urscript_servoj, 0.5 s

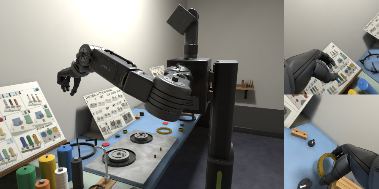R joints 60 91 -91 65 132 -28 -40, 409 -677 116, 2 0 -100, 99 -17 2, 74, tips 13 -5 104, 17 80 105, 3 82 105, -10 79 102, -23 77 91. L joints 96 103 -75 125 92 -51 11, 439 379 400, 34 -9 -94, -91 24 -35, 22, tips 13 -22 104, 20 -56 105, 5 -56 105, -8 -34 55, -18 -33 50. Torso joints 774. Base. Camera -91 1010 555, 35 -91 -21, -93 -36 0
servoj([1.0412, 1.5872, -1.5842, 1.1296, 2.3002, -0.4964, -0.6981]) # right
rq_move(22) # right
set_thumb([0.013, -0.005, 0.104]) # right
set_index([0.017, 0.080, 0.105]) # right
set_middle([0.003, 0.082, 0.105]) # right
set_ring([-0.010, 0.079, 0.102]) # right
set_little([-0.023, 0.077, 0.091]) # right
servoj([1.6770, 1.8023, -1.3015, 2.1891, 1.6009, -0.8932, 0.1872]) # left
rq_move(186) # left
set_thumb([0.013, -0.022, 0.104]) # left
set_index([0.020, -0.056, 0.105]) # left
set_middle([0.005, -0.056, 0.105]) # left
set_ring([-0.008, -0.034, 0.055]) # left
set_little([-0.018, -0.033, 0.050]) # left
set_torso([0.774])
set_base([0.000, 0.000, 0.0000])

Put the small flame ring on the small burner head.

servoj([1.0431, 1.5691, -1.5819, 1.1090, 2.2906, -0.5045, -0.6912]) # right
rq_move(69) # right
set_thumb([0.013, 0.009, 0.106]) # right
set_index([0.017, 0.074, 0.106]) # right
set_middle([0.003, 0.076, 0.105]) # right
set_ring([-0.010, 0.077, 0.102]) # right
set_little([-0.023, 0.078, 0.091]) # right
servoj([1.6711, 1.7830, -1.3067, 2.1734, 1.5911, -0.8907, 0.1916]) # left
rq_move(187) # left
set_middle([0.005, -0.057, 0.105]) # left
set_base([-0.119, 0.010, 0.0009])
